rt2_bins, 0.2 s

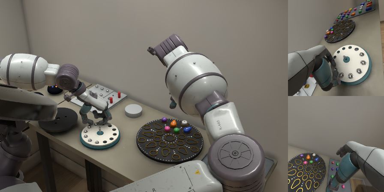R 791 27 279, 0 0 -100, 100 0 0, 119, tips 21 -14 152, 30 130 154, 6 130 155. L 600 379 26, -7 3 -100, -88 46 8, 8, tips 24 -38 133, 26 -79 135, 9 -54 90. Camera 20 -719 962, 51 67 -54, 80 -60 2

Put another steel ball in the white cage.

0 128 128 128 128 128 128 0 128 128 128 128 128 128 128 128 128 128 128 130 128 128 128 237 128 128 128 128 128 128 128 128 129
